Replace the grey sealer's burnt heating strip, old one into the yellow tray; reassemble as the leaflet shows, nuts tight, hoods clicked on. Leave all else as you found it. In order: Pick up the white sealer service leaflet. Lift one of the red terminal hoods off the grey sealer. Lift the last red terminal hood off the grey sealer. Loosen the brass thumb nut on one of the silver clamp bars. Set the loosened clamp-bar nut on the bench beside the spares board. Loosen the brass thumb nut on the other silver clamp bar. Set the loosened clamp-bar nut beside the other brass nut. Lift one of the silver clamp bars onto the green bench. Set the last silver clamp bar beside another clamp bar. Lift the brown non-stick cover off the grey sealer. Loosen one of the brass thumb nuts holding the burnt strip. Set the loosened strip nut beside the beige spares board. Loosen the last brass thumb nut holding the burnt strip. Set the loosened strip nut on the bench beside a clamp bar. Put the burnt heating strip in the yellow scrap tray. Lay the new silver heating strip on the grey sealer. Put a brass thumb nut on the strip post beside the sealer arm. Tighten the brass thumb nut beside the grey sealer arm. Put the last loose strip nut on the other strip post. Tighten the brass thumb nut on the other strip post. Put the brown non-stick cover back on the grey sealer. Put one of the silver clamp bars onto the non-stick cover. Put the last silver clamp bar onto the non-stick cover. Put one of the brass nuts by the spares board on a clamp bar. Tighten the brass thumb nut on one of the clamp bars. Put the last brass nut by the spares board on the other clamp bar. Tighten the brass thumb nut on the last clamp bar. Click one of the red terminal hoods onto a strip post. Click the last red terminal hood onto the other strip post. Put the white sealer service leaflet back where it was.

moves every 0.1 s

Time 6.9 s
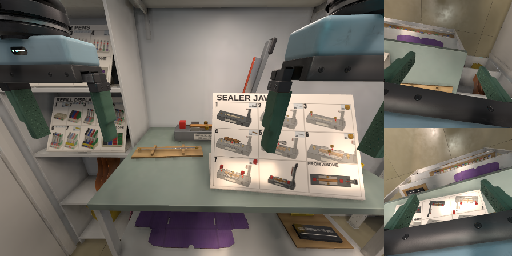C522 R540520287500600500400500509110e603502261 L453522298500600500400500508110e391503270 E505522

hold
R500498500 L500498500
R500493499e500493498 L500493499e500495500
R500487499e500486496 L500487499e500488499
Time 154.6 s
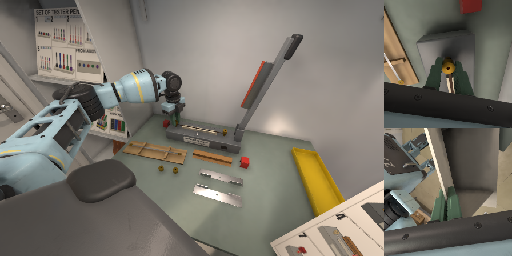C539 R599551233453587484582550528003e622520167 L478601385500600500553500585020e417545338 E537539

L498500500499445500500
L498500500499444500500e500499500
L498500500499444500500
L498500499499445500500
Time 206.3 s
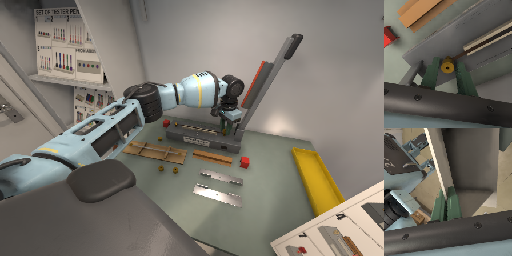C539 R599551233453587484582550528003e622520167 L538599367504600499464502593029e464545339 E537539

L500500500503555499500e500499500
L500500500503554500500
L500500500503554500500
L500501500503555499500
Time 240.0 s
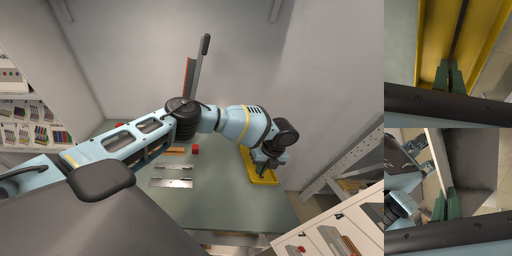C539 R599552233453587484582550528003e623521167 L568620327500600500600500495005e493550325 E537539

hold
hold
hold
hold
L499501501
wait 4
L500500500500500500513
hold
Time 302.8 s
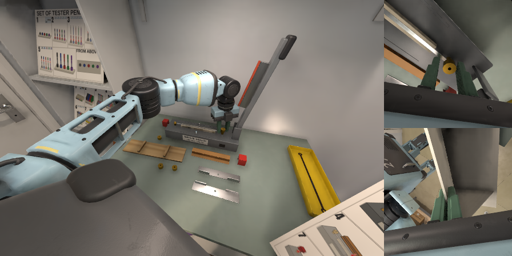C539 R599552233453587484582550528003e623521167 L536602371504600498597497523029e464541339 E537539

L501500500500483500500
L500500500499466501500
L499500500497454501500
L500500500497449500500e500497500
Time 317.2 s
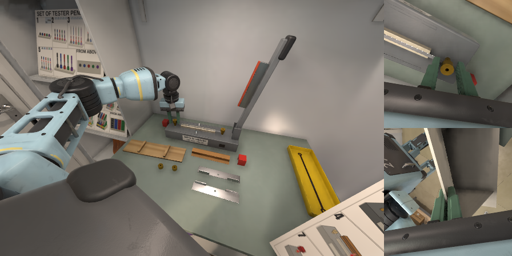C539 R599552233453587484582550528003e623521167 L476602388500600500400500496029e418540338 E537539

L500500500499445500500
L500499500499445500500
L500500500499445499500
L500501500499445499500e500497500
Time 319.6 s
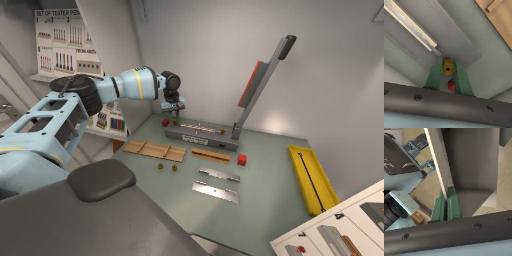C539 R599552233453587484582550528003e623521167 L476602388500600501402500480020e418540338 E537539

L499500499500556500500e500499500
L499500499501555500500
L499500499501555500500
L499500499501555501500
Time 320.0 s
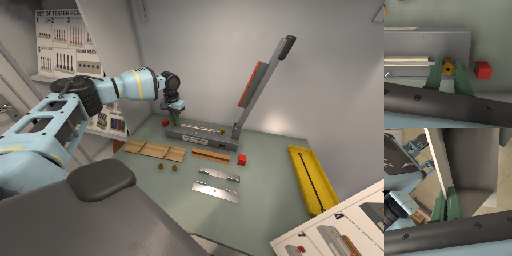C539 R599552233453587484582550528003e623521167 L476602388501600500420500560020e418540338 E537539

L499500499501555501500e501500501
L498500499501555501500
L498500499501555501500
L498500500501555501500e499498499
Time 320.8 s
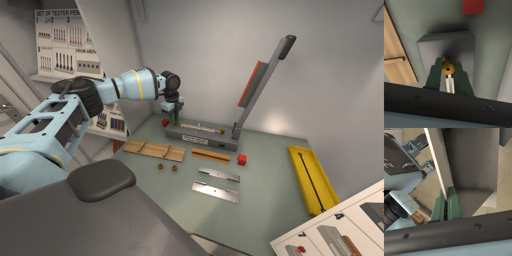C539 R599552233453587484582550528003e622521167 L476602388500600500566500575020e418541338 E537539

L499500500501556500500
L499500500502555500500e499499500
L499500500502554500500
L499500500501551500500
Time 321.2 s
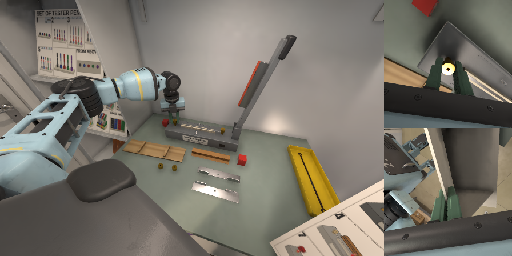C539 R599552233453587484582550528003e623521167 L476602388500600500600500503020e418541338 E537539

L499500500500545500500
L499500500500527500500
hold
hold
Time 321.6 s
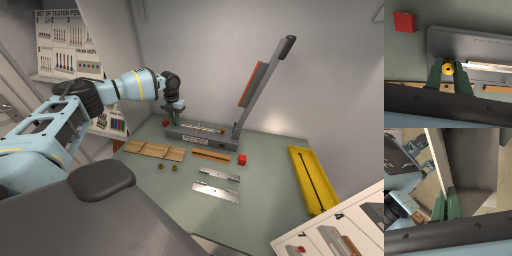C539 R599552233453587484582550528003e623521167 L476602388500600500592500461020e418542338 E537539

L499500500500500500500
hold
L499500500500500500510
L499500500500500500509
hold
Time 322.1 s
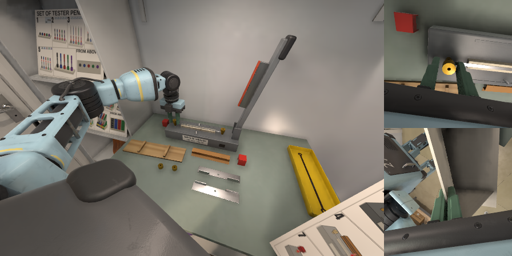C539 R599552233453587484582550528003e623521167 L476602388500600500592500461029e418542338 E537539

hold
L501500500500497500500e501495500
L500500500500481500500
L500499500500464499500
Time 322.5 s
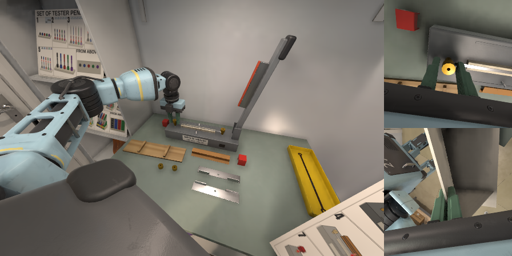C539 R599552233453587484582550528003e623521167 L476602388500600500596500472029e418541338 E537539

L500500500499453499500
L500500500499447499500
L500500500499445500500e502497501
L500500500499444500500
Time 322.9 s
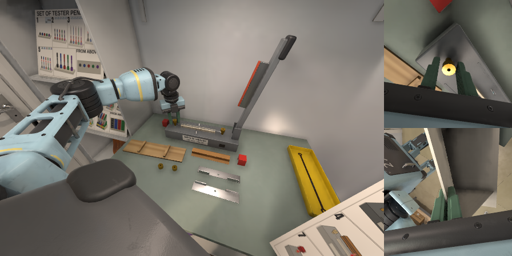C539 R599552233453587484582550528003e623521167 L476602388500600500589500546029e418541338 E537539

L501500500499445500500
L500500500499445500500
L500500500499445499500e500497500
L499500500499445499500
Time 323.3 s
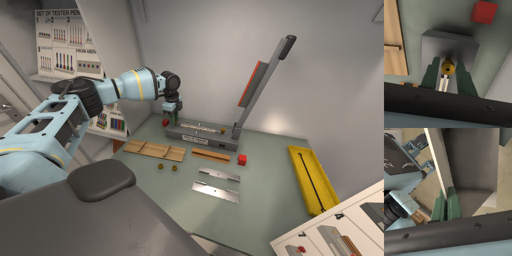C539 R599552233453587484582550528003e623521167 L476602388500600500526500597029e418541338 E537539

L499499500499445500500
L500500500499445500500
L500500500499445499500e500497500
L500500500499446499500
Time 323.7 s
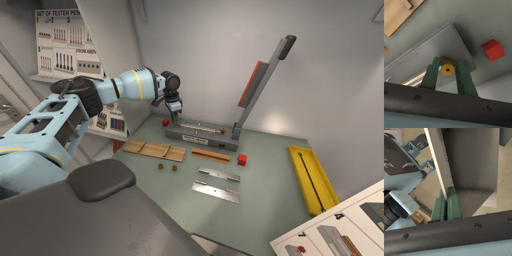C539 R599552233453587484582550528003e623521167 L476602388500600500446500584029e418540338 E537539

L500500500499445500500
L500501500499445500500
L500500500499445500500e499497499
L500500500499444499500
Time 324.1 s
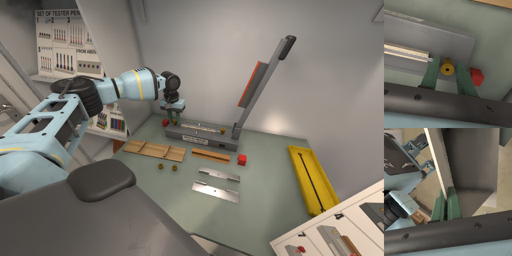C539 R599552233453587484582550528003e623521167 L476602388500600500402500518029e418540338 E537539

L500499500499444499500
L499499500499445500500
L499500500499446500500e501496500
L501500500499445499500
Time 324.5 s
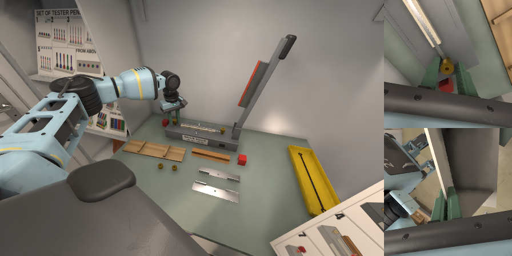C539 R599552233453587484582550528003e623521167 L476602388500600500420500440029e418539338 E537539

L501500500499444499500
L499501499499446500500
L499500500499449500500e500497500
L500500500500456500500
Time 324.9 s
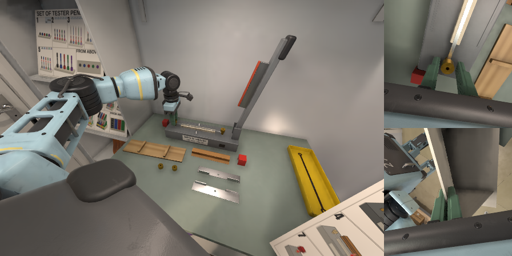C539 R599552233453587484582550528003e623521167 L476602388500600500488500401029e418539338 E537539

L501499500500473500500
L500499500
hold
L499500500500500500471
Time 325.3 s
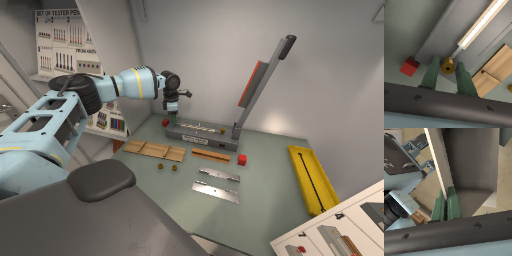C539 R599552233453587484582550528003e623521167 L476601388500600500512500401029e418539338 E537539

L500500500
hold
hold
L500500500500503500500
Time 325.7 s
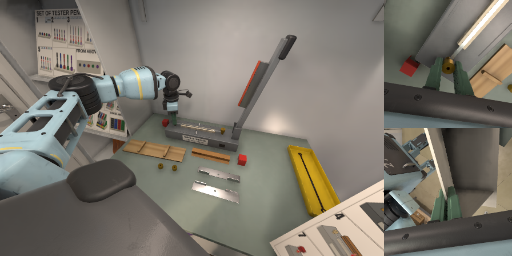C539 R599552233453587484582550528003e623521167 L476601388500600500513500401020e418539338 E537539

L500500500500519500500
L500500500501537500500
L500500500501548500500e500499500
L500500500501552500500
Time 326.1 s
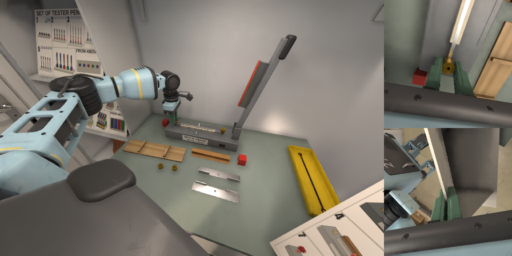C539 R599552233453587484582550528003e623521167 L476602388500600500466500406020e418539338 E537539

L500500499502555500500
L500500499502555500500
L500500499501556500500e498500499
L500500499501556500500
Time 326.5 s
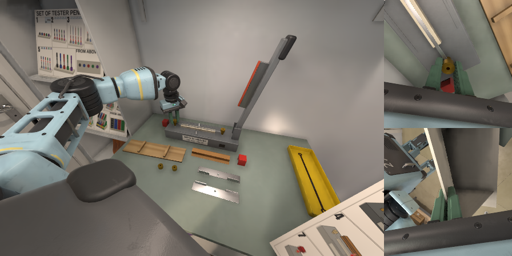C539 R599552233453587484582550528003e623521167 L476601388500600500408500461021e418539338 E537539

L500500499502555500500
L499500499502555500500e497500499
L499500499501555500500
L499500499501555500500
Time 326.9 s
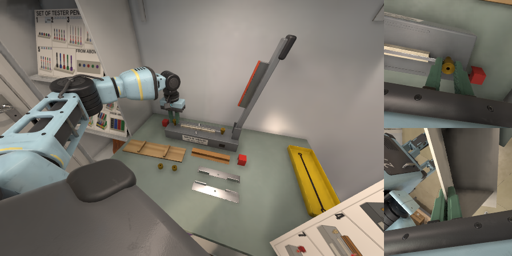C539 R599552233453587484582550528003e623521167 L476602388500600500409500542021e418540338 E537539

L499500499501555501500e500499500
L498500499501555501500
L498500499501555501500
L498500499501555501500
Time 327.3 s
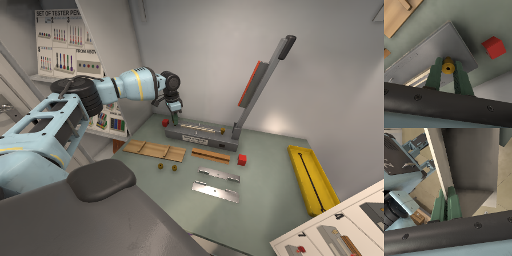C539 R599552233453587484582550528003e623521167 L477602388500600500469500595020e418541338 E537539

L498500499501556501500e500498500
L498500500501555501500
L498500500502555501500
L498500500502555500500
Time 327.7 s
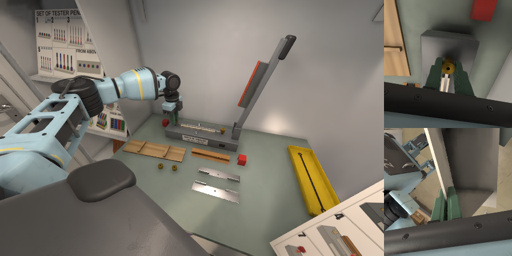C539 R599552233453587484582550528003e622521167 L477602388500600499549501587020e418541338 E537539

L498500500502556500500e497500499
L498500501502555500500
L498500501502555500500
L498500501502554500500e499499500
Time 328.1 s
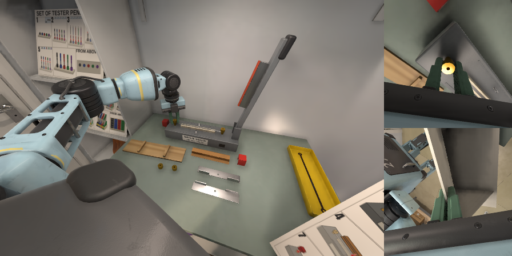C539 R599552233453587484582550528003e622521167 L476602388500600499598500522020e418541338 E537539

L499500501502550500500
L499500501502544500500
L499500501501527499500
hold
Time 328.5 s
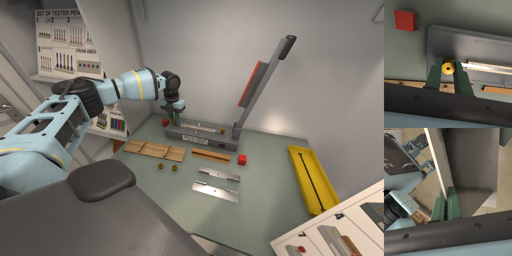C539 R599552233453587484582550528003e623521167 L476602388500600500592500462020e418541338 E537539

hold
hold
L499500501500500499510
L499500501500500499508
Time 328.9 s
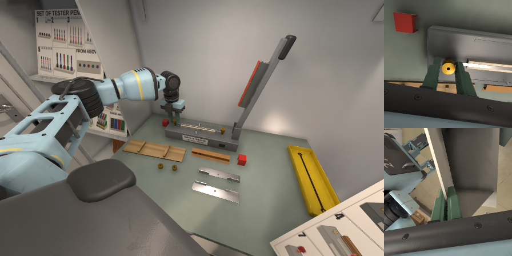C539 R599552233453587484582550528003e623521167 L476602388500600500592500460031e418541338 E537539

hold
L501500499500499500500
L501500499500489500500
L500500500500472500500e500497500
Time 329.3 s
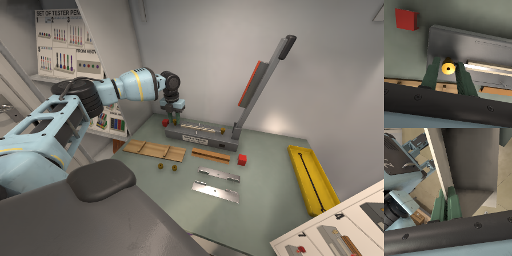C539 R599552233453587484582550528003e623521167 L476602388500600500596500472028e418542338 E537539

L499500500499457500500
L500500500499449499500
L500500500499446499500
L500500500499445500500e501496500
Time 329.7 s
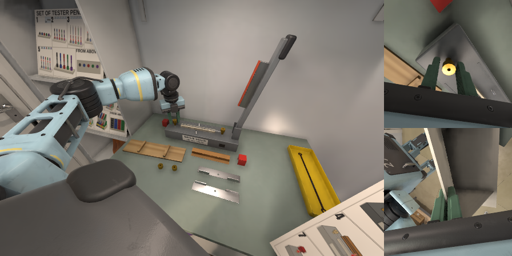C539 R599551233453587484582550528003e623521167 L476602388500600500589500546028e418541338 E537539

L500500500499445500500
L501499500499444500500
L499501500499445500500
L500500501499445500500e501497500
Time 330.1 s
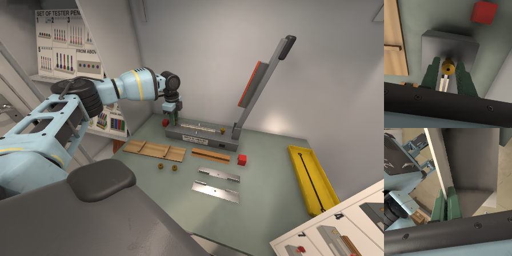C539 R599552233453587484582550528003e623521167 L476602388500600500526500597028e418541338 E537539

L500500500499445499500
L500499500500445499500
L499500500499445500500
L500500500499445500500e501498500
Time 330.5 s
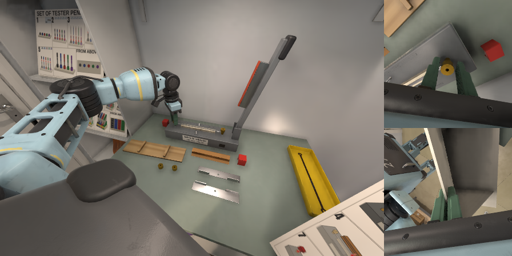C539 R599552233453587484582550528003e623521167 L476602388500600500446500584028e418541338 E537539

L501500500499445500500
L500500500499445499500
L500500500499445499500e500498500
L499500500499444499500
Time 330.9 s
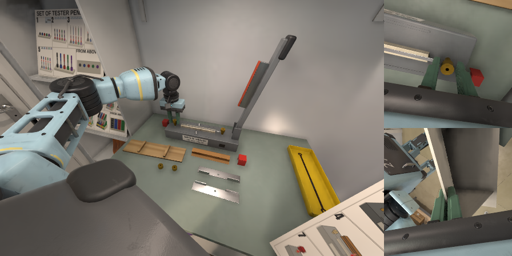C539 R599552233453587484582550528003e623521167 L476602388500600500401500517028e418540338 E537539

L500499500499445500500
L500500499499445500500
L500500500499445499500e500497500
L499500500499445499500
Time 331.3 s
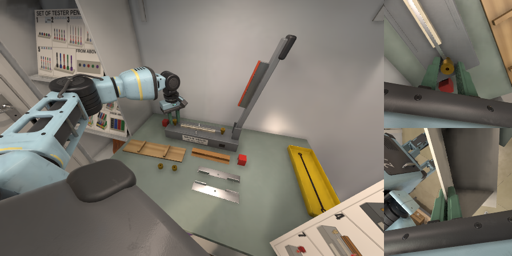C539 R599552233453587484582550528003e623521167 L476602388500600500421500439028e418539338 E537539

L500499500499445500500
L500500500499445500500
L500500500499447499500e500497500
L500501500499451499500
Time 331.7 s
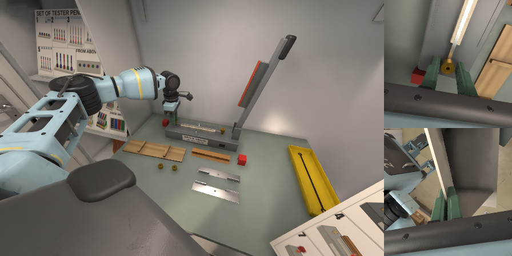C539 R599552233453587484582550528003e623521167 L476602388500600500489500401028e418539338 E537539

L500500500500464500500
L500500500500483500500
L500500500500496500500
hold
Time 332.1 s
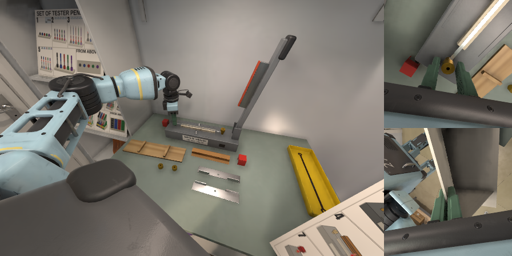C539 R599552233453587484582550528003e623521167 L476602388500600500513500401028e418539338 E537539

L500500500500500500471
hold
hold
hold
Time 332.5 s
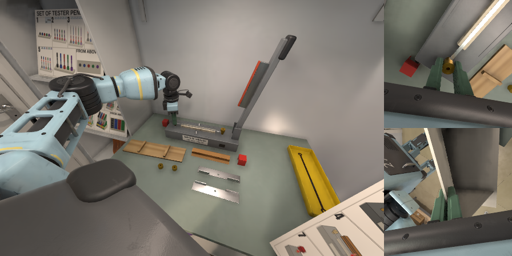C539 R599552233453587484582550528003e623521167 L476602388500600500513500401019e418539338 E537539

L500500500500511500500
L500500500501529500500
L500500500501543501500e499499499
L500500500501550501500
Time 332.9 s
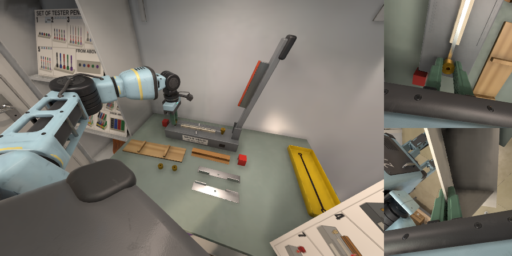C539 R599552233453587484582550528003e623520167 L476601388500600500466500406019e418539338 E537539

L500500500501554500500
L500500500502556500500e499500500
L500500500502555500500
L500500499502555500500
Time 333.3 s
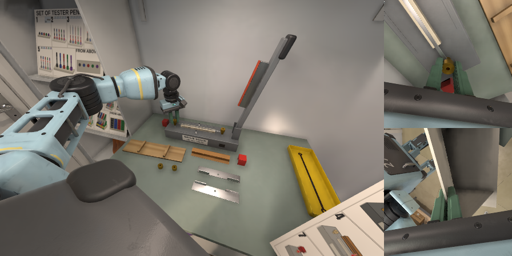C539 R599551233453587484582550528003e623521167 L476601388500600500408500461019e419539338 E537539

L499500499502555500500e497499499
L499500499501555500500
L499500499501554500500
L499500499501555500500
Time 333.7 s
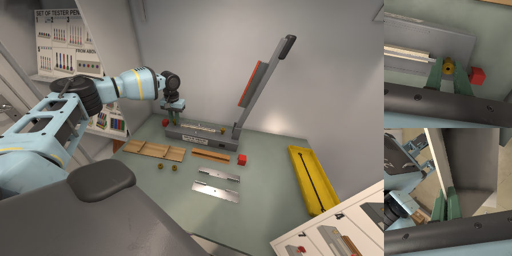C539 R599552233453587484582550528003e623521167 L476602388500600500409500541019e418540338 E537539

L499500499501555500500e499500500
L499500499501555500500
L499500499501555501500
L498500499501556501500e500499500
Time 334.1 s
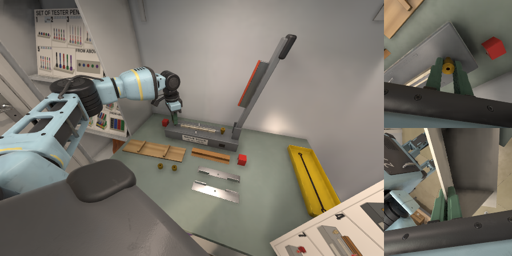C539 R599551233453587484582550528003e623521167 L476601388500600500469500595019e418540338 E537539

L498500500501556500500
L498500500502555500500
L498500500502555500500
L498500500502555501500e498499499
